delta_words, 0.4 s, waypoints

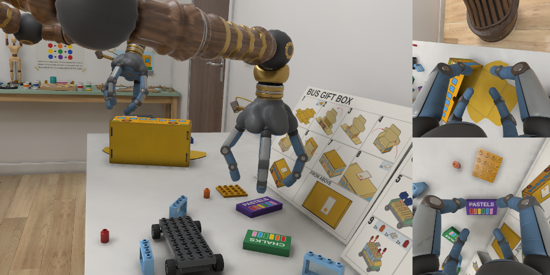R 143 289 862, 0 100 0, 99 0 -15, 97, tips 0 -58 179, 59 0 179, 0 58 179, -58 0 179. L -266 214 1292, -13 87 -47, -92 7 38, 63, tips 0 41 179, 41 0 179, 0 -41 179, -41 0 179. Base. Camera 371, 1 23 97, 100 -6 0

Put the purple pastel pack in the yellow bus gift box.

R right 0 open 1t500500500i501500500m500500500r500500499 L left 2 down 28 near 5 tipnear 11 ccw 20 tipleft 15 open 1t500500500i500500500m500500500r500500500 B500500500
